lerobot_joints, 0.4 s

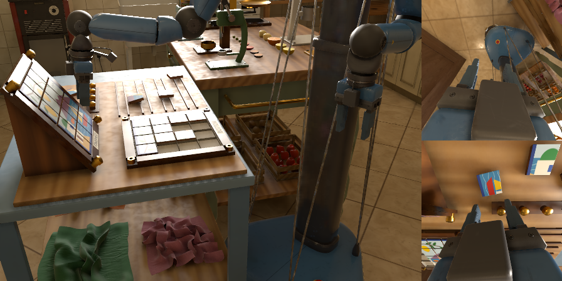R joints 30 26 74 1 -93 -9, 546 -481 943, 11 -4 -99, -36 -93 0, 56. L joints 4 -41 139 0 -99 -4, 191 223 949, 0 0 -100, 0 -100 0, 56. Torso joints 796. Base. Camera 1085 626 1399, -62 -63 -46, -71 70 -1
{"right_j1.pos": 30.1, "right_j2.pos": 25.8, "right_j3.pos": 73.8, "right_j4.pos": 1.2, "right_j5.pos": -92.9, "right_j6.pos": -8.6, "right_grip.pos": 60, "left_j1.pos": 3.6, "left_j2.pos": -40.7, "left_j3.pos": 139.4, "left_j4.pos": -0.1, "left_j5.pos": -99.0, "left_j6.pos": -3.6, "left_grip.pos": 60, "t1.pos": 795.9, "forward.pos": 0.0, "left.pos": 0.0, "turn_left.pos": 0.0}

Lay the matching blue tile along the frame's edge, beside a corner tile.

{"right_j1.pos": 30.1, "right_j2.pos": 32.6, "right_j3.pos": 62.0, "right_j4.pos": 1.5, "right_j5.pos": -86.6, "right_j6.pos": -10.0, "right_grip.pos": 60, "left_j1.pos": 3.6, "left_j2.pos": -40.7, "left_j3.pos": 139.4, "left_j4.pos": -0.2, "left_j5.pos": -99.0, "left_j6.pos": -3.6, "left_grip.pos": 60, "t1.pos": 795.9, "forward.pos": 0.0, "left.pos": 0.1, "turn_left.pos": 0.0}
